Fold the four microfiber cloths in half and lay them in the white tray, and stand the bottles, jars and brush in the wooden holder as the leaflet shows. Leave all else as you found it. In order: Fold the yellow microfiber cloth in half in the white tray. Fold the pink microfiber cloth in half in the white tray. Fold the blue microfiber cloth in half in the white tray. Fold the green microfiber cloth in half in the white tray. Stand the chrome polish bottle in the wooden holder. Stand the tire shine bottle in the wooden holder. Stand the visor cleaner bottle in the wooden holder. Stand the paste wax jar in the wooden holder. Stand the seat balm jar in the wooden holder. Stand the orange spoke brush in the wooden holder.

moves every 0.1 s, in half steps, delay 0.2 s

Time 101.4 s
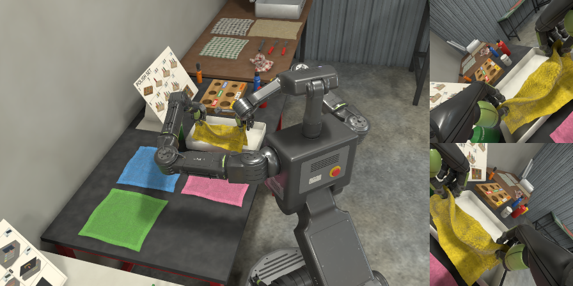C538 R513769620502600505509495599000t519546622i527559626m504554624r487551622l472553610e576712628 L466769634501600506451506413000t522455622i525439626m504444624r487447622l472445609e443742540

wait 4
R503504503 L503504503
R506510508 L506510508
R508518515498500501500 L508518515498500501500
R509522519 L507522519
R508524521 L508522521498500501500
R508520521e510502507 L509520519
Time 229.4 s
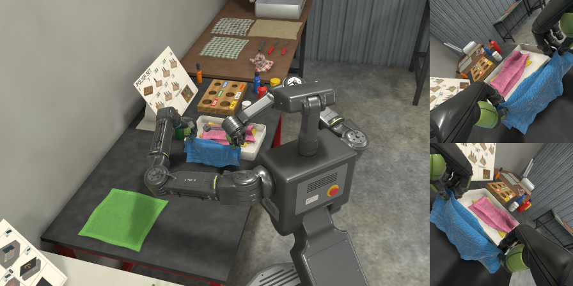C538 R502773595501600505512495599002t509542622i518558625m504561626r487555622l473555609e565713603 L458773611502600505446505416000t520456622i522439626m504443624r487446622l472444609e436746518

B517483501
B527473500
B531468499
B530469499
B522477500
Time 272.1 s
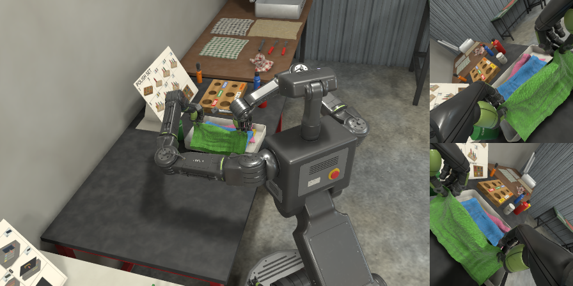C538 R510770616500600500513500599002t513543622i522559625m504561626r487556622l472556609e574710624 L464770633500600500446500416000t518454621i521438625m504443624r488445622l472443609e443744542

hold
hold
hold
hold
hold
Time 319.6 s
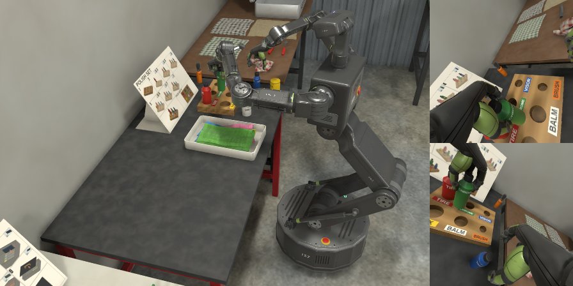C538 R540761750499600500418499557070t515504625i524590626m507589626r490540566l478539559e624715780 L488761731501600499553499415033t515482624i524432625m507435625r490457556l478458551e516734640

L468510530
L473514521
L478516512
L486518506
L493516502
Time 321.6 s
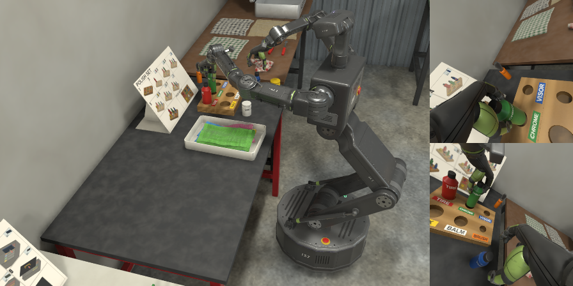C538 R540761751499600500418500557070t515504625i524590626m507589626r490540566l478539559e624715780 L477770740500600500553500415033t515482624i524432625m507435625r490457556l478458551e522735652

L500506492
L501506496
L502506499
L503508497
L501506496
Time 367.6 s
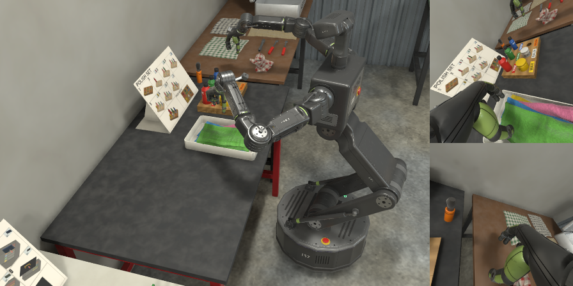C538 R510759801500600500441500581063t515508624i524586626m506586626r490540566l478539559e600720770 L489758650500600500545500411060t515491624i524415625m507415625r490460566l478461559e526740564

hold
B501500501
B508498511
B520494528
B533491545
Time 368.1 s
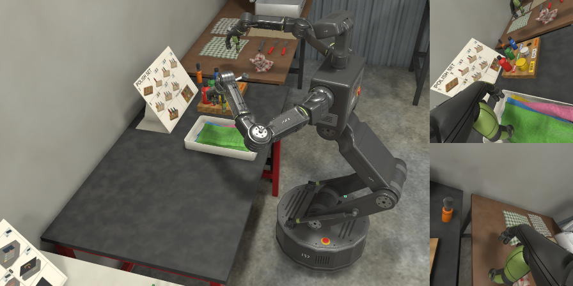C538 R509759801500600499441500581063t515508624i524586626m506586626r490540566l478539559e598720771 L489758650500600500545500411060t515491624i524415625m507415625r490460566l478461559e526740564

B541489555
B543489556
B538490550
B527493536
B513497518
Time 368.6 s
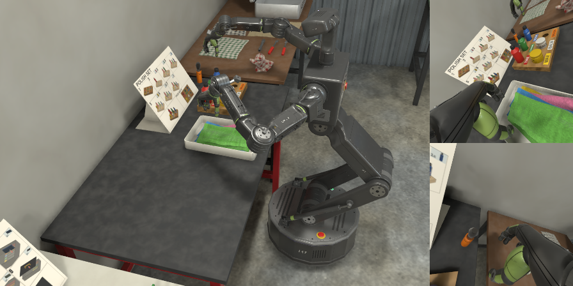C538 R469760792500600499428501569063t515508624i524586626m506586626r490540566l478539559e561720777 L476758639500600500561500421060t515491624i524416625m507415625r490460566l478461559e529740561

hold
hold
hold
hold
hold
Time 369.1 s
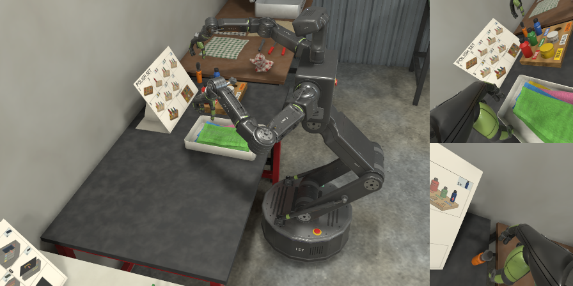C538 R461758787500600500425500566063t515508624i524586626m506586626r490540566l478539559e555720778 L475757635499600500564501424060t515491624i524416625m507415625r490460566l478461559e530740559

R499502502
hold
hold
hold
R499506502t500504500i500497500m500496500
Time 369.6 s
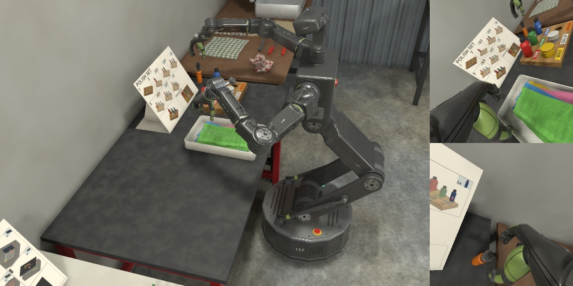C538 R460759787500600499425501566063t515508624i524586626m506586626r490540566l478539559e555720778 L474758635500600500564500424060t515491624i524416625m507415625r490460566l478461559e530740560

R497516503i500496500
R497528503t500504500i500496500m500496500
R497534503t500505500i500499500m500498499l501500500
R499536502t499500500m500499500
R500536500t499500500i500499500
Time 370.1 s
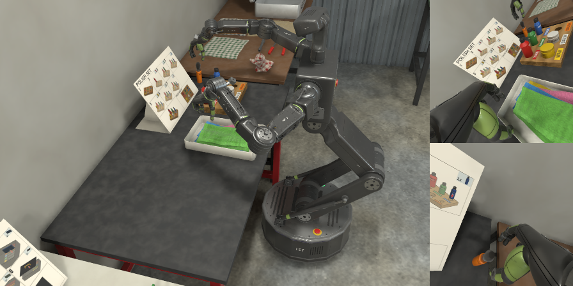C538 R459763788500600499425501566055t515512624i524582626m506582626r490540566l478539559e554722777 L474758635500600500564500424060t515491624i524416625m507415625r490460566l478461559e530740560

R502536501t500499500
R502536501
R502538501
R504536501
R504530501
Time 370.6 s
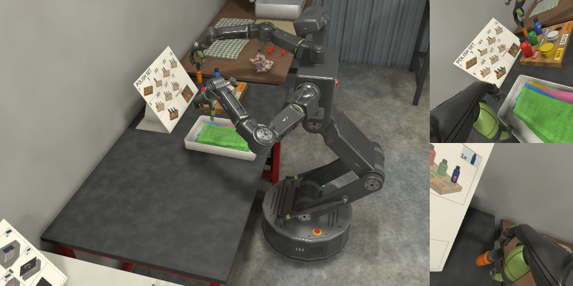C538 R458774788500600499425501566054t515513624i524582626m506581626r490540566l479539559e554727778 L474758635500600500564500424060t515491624i524416625m507415625r490460566l478461559e530740560

R502520501
R502508501
hold
hold
R502502501
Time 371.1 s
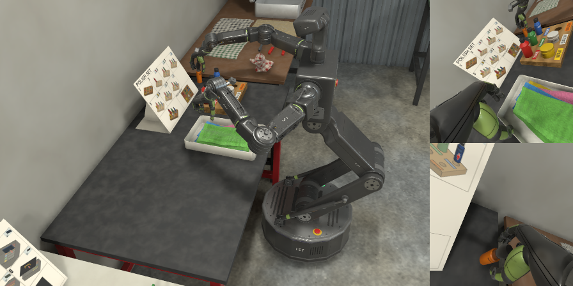C538 R458780788500600499425501566054t515513624i524581626m506581626r490540566l479539559e554729779 L474758635500600500564500424060t515491624i524415625m507415625r490460566l478461559e530740560

R502508501
R502514499
R502516499
R502516501
R502516501
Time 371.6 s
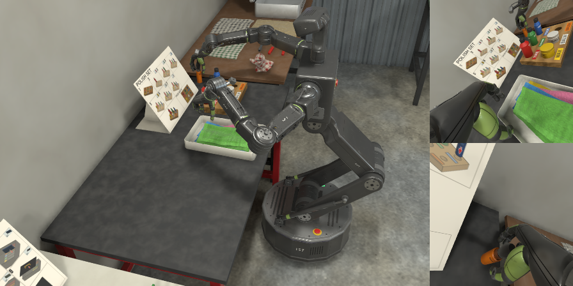C538 R458783788500600499425500566054t515513624i524581626m506581626r490540566l479539559e554731779 L474758635500600500564500424060t515491624i524416625m507415625r490460566l478461559e530740560

R502514499
R502508499
R502502501
hold
hold
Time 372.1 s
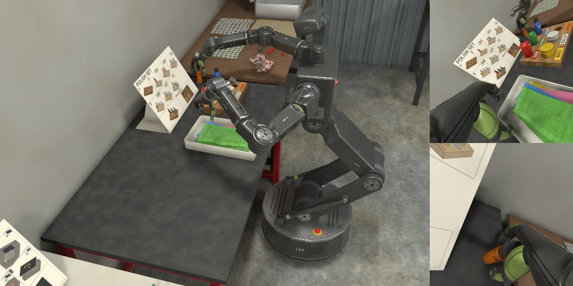C538 R458786788500600499425501566054t515513624i524581626m506581626r490540566l479539559e554732779 L474758635500600500564500424060t515491624i524416625m507415625r490460566l478461559e530740560

hold
Rt500505500i500495500m500495500
hold
Rt500505500i500495500m500495500
Rt500504500i500494500m500494500
Rt500504500i500494500m500494500
Ri500494500m500494500
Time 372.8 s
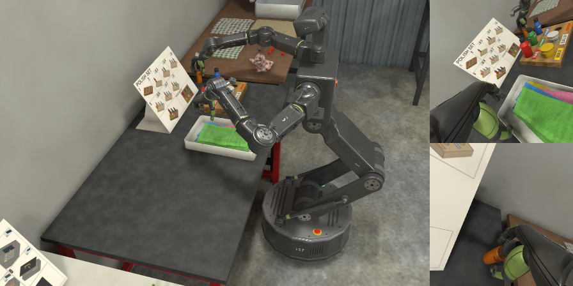C538 R458786788500600499425501566042t515518624i524575626m506575626r490540566l479539559e553732779 L474758635500600500564500424060t515491624i524415625m507415625r490460566l478461559e530740560

Rt500504500i500494500m500494500
Rt500504500i500494500m500494500
Rt500504500i500494500m500494500
Rt500504500i500494500m500494500
Rt500504500i500494500m500494500
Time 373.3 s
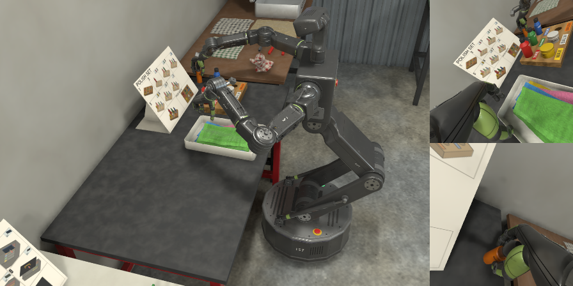C538 R458786788500600499425500566027t515523624i524566626m506566626r490540566l479539559e553732779 L474758635500600500564500424060t515491624i524415625m507415625r490460566l478461559e530740560

Rt499500500i500499500m500494500
Rt500505499i499497499m500498499
Rt501511498i499496498m500497498r500500498l500500499
Rt501514497i499494498m500497497r500500497l500500497
Rt501511498i499495499l501500497
Rr500500497
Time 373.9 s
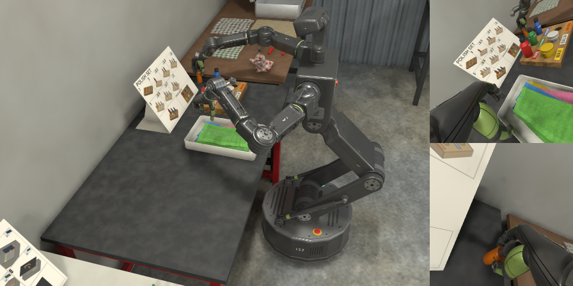C538 R458786788500600499425501566023t515524624i524563626m506562626r490540564l479539558e553732779 L474758635500600500564500424060t515491624i524416625m507415625r490460566l478461559e530740560

Rr500500497l501501498
Ri499494498l500500498
Rr500500497l500500498
Rl500500498
Rt501511497r500501497l500501498
Rl500501498
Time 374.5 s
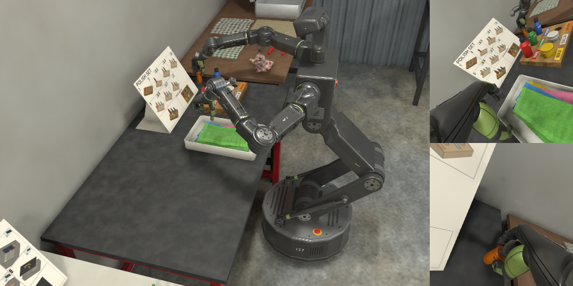C538 R458786788500600499425500566023t515524624i524563626m506562625r490540560l479540554e553732779 L474758635500600500564500424060t515491624i524416625m507415625r490460566l478461559e530740560

R502494501r500501498l500501498
R502484501m499495498r500501498
R506470500t501512497i499493498l500501499
R512460502r499501499
R524452503
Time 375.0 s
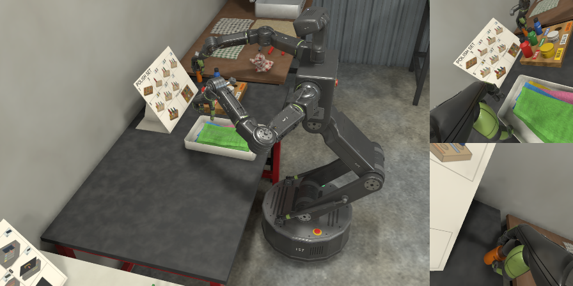C538 R458784788500600500425500566023t515525624i524563626m506562625r490541557l478541551e554731779 L474758635500600500564500424060t515491624i524415625m507415625r490460566l478461559e530740560

R535448502r500502499
R546454501
R555462498502500501500t501513497
R564470494502502501500
R572478488
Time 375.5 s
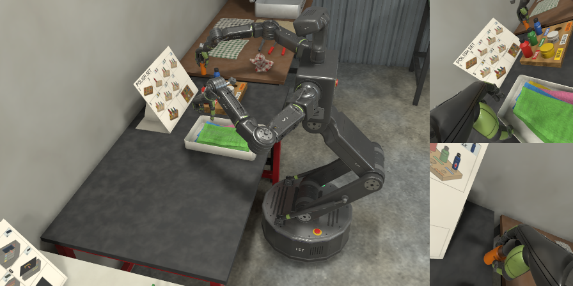C538 R468772788500600500425500566022t515525624i524563626m506562625r490543556l478542551e563725786 L474758635500600500564500424060t515491624i524415625m507415625r490460566l478461559e530740560

R575484485
R577488481500502500500
R574492476501504498500
R571494473499504498500
R566496468498504499500
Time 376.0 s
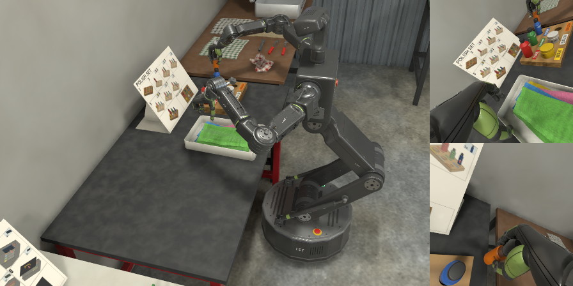C538 R488768783499600501426499567022t515525624i524563626m506562625r490543556l478542551e578723795 L474758635500600500564500424060t515491624i524415625m507415625r490460566l478461559e530740560

R563498463500504500500
R556500458
R545502453499502498500e506490500
R535502446499504498500
R530504442
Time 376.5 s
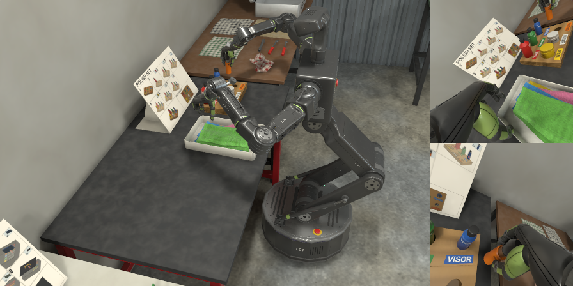C538 R503768773499600501428499570022t515525624i524563626m506562625r490543556l478542551e585722798 L474758635500600500564500424060t515491624i524415625m507415625r490460566l478461559e530740560

R525508445
R517512449
R511516457
R507520469
R504520480
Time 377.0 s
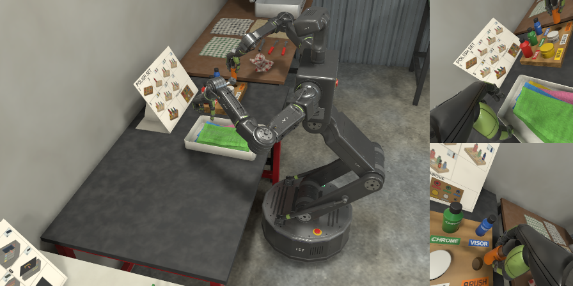C538 R508771758500600501429500571022t515525624i524563626m506562625r490543556l478542551e580721796 L474758635500600500564500424060t515491624i524416625m507415625r490460566l478461559e530740560

R503516490
R501510498
hold
R502498501
hold
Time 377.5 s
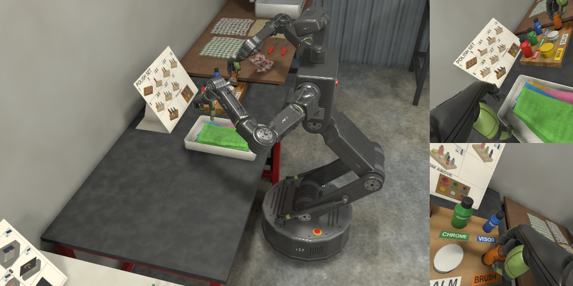C538 R509775756500600501429500571022t515525624i524563626m506562625r490543556l478542551e577722795 L474758635500600500564500424060t515491624i524415625m507415625r490460566l478461559e530740560

Ri498492498
R502500501
R500502500
R501506498
R501506498
R502508499
R502508501
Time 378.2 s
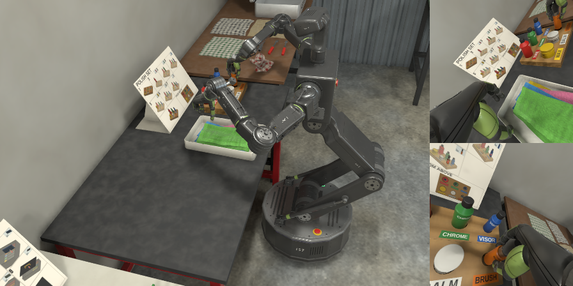C538 R508776755500600501429500571022t515525624i523563626m506562625r490543556l478542551e577723795 L474758635500600500564500424060t515491624i524416625m507415625r490460566l478461559e530740560

R502508501
R502508501499502502500
R502508501
R502508501
R502508501
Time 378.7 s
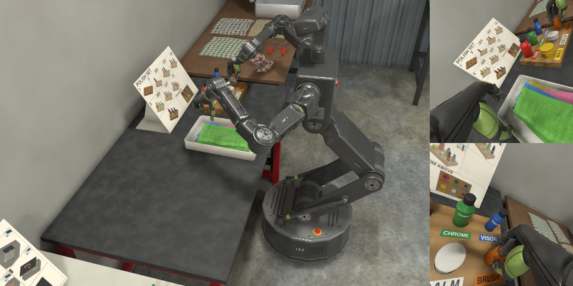C538 R508779755500600500430500571022t515525624i523563626m506562625r490543556l478542551e576724795 L474758635500600500564500424060t515491624i524415625m507415625r490460566l478461559e530740560

R502508501
R502508501
R502508501
R502508499
R502506499
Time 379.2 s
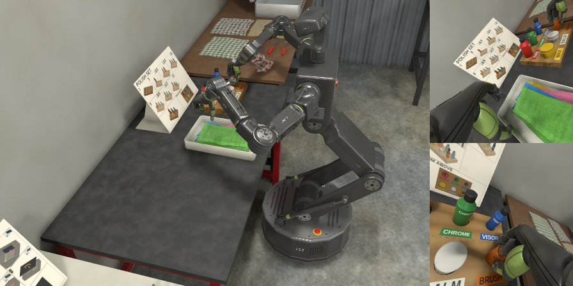C538 R508782755500600500430499571022t515525624i523563626m506562625r490543556l478542551e576726795 L474758635500600500564500424060t515491624i524415625m507415625r490460566l478461559e530740560

R502504501
R502504501
R502504501
R502504501
R502504501
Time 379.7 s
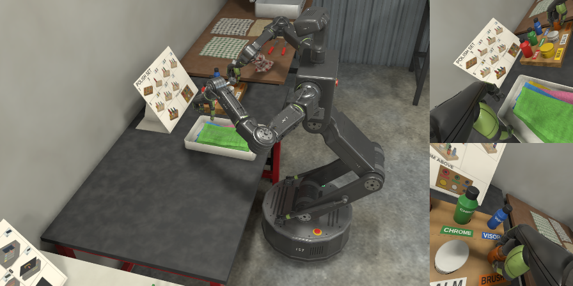C538 R508784755500600500430500571022t515525624i523563626m505562625r490543556l478542551e576726795 L474758635500600500564500424060t515491624i524415625m507415625r490460566l478461559e530740560

R502498501i499491497m501496499
hold
hold
hold
hold
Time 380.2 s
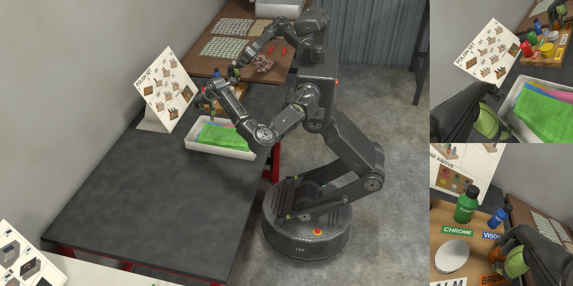C538 R508784755500600500430499571022t514525624i524563626m506562625r490543556l478542551e576727795 L474758635500600500564500424060t515491624i524415625m507415625r490460566l478461559e530740560

hold
Rt502512498i498492498
Rt501506499i499496499m500498499
Rt500499500i500501500m500501500
Rt500498500i500502500m500503500
Rt500496500i500504500m500504500
Rt500489500i500514500m500515500r500498502l500499502
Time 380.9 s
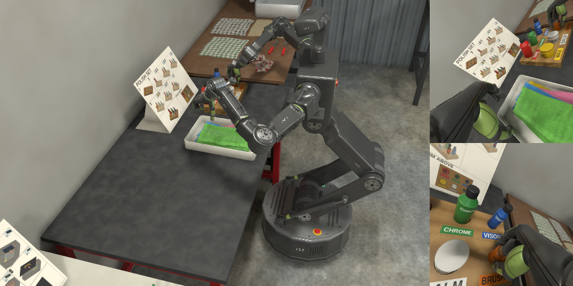C538 R508784755500600500430499571026t514523624i524565626m507564625r490543556l478542551e576727795 L474758635500600500564500424060t515491624i524416625m507415625r490460566l478461559e530740560

Rt501485500i500518500m500518500r500499504l500499503
Rt501491500i500514499m500514500r500498507l501497504
Rl501499505
hold
Rr500500502l500500503
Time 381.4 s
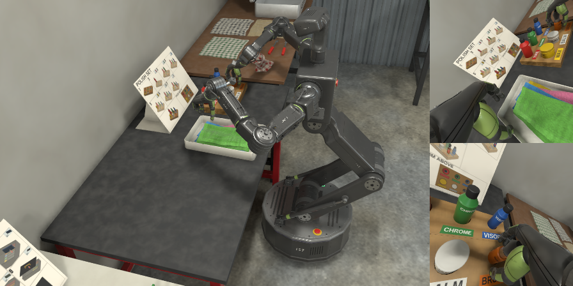C538 R508785755500600500430499571056t515511624i524582625m507582625r490541562l479539555e576727795 L474758635500600500564500424060t515491624i524416625m507415625r490460566l478461559e530740560

Rr500500502
Rl500500502
Rr500500502
Rr500499501
Rr500499501
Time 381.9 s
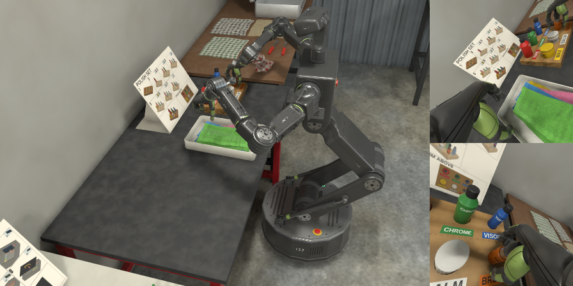C538 R508785755500600500430499571056t515511624i524583625m507582625r490541565l478539559e576727795 L474758635500600500564500424060t515491624i524415625m507415625r490460566l478461559e530740560

hold
hold
hold
hold
hold
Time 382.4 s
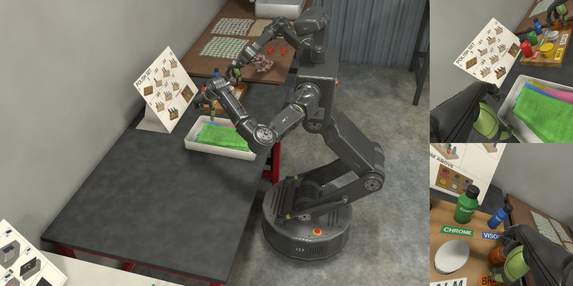C538 R508784755500600500430499571056t515511624i524583625m507582625r490540566l478539559e576727795 L474758635500600500564500424060t515491624i524415625m507415625r490460566l478461559e530740560

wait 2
R504494501 Lt500505500i500495500m500495500
R505488504t500496500i500504500m500505499 L502496501t500506500i500494500
R505480504m500505499 L502494501t500517500i500484500m500483500
R505474504m500504500 L504492501t500518499i500482499m499482500
R504466501 L504490499
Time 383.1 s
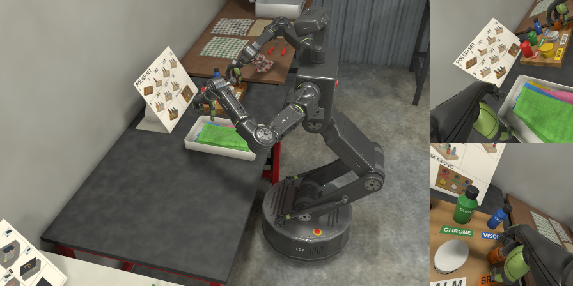C538 R508783756500600500430499571060t515510624i524584625m507584625r490540566l478539559e577726795 L474758635500600500564500424070t515495624i524411626m507411625r490460566l478461559e530740560

R502458501 L504488499
R502454501 L504488499m500498500
R502452501 L506488500
R502452501 L506488500
R502452499t500495500i500505500m500504500 L506488500
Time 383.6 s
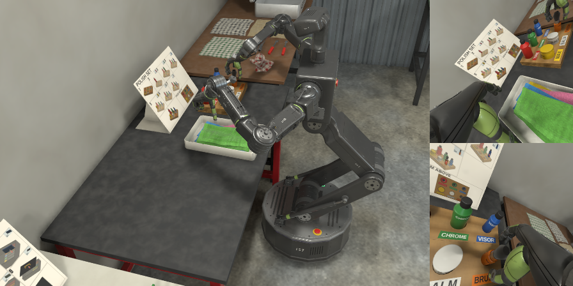C538 R509773756500600500430500571064t515507624i524586625m507587625r490540566l478539559e578722795 L475755635500600500564500424096t515512623i524394624m506394625r490460566l478461559e529739560

R504450499t500484500i500516500m500516500 L506488500
R508450502t500482499i500516500m500519500 L507486498
R512450502t500486499 L507484498
R514450502i500505499 L507484498
R512458502 L506486500
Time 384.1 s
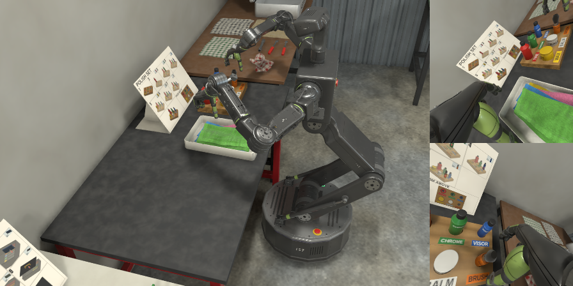C538 R510760756499600500430500571096t515492624i524602625m507603626r490540566l478539559e580717795 L476752635500600500564500423096t515512623i524394624m506393625r490460566l478461559e529738560

R510470501 L504490499
R506484502
hold
R502498501
hold
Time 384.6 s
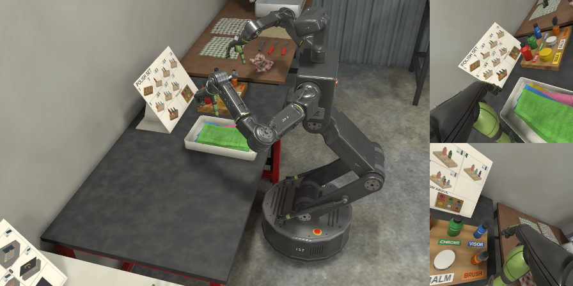C538 R512752756500600500430500571096t515488623i524605624m507606625r490540566l478539559e581714795 L477750634500600500564500424096t515512623i524394624m506393625r490460566l478461559e529738560

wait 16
B499500500
B493500500
B481500500
B466500500
B454500500
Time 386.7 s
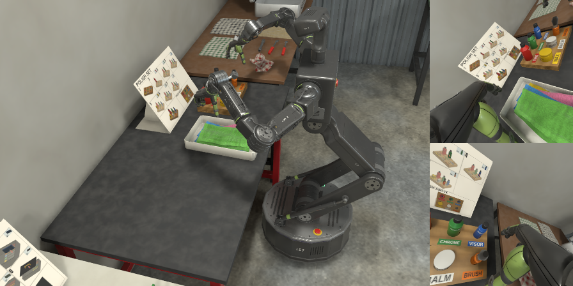C538 R512753756500600500430500571096t515488623i524605624m507606625r490540566l478539559e584714794 L477751634500600500564500424096t515512623i524394624m506393625r490460566l478461559e533738559

B445500500
B440500500
B439500500
B441500499
B446500499
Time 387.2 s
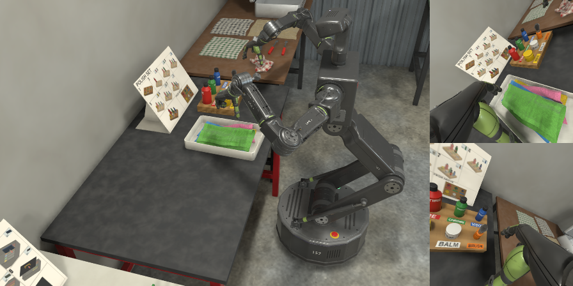C538 R541752748499600500430499571096t515488623i524605624m507606625r490540566l478539559e613714785 L506750626499600500564501424096t515512623i524394624m506393626r490460566l478461559e561738551

B455500500
B466500500
B479500500
R493502504501500498500 B492500500
hold
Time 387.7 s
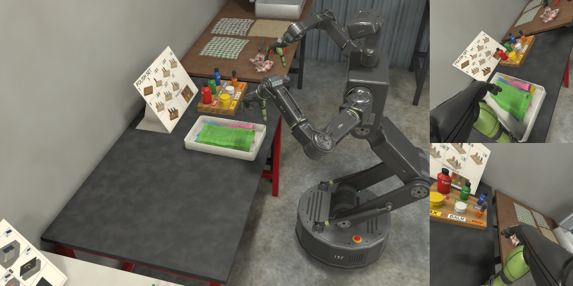C538 R565751741499600500430499571096t515488623i524605624m507606625r490540566l478539559e634714779 L530750619499600500564501423096t515512623i524394624m506393625r490460566l478461559e582738545

hold
hold
hold
hold
hold
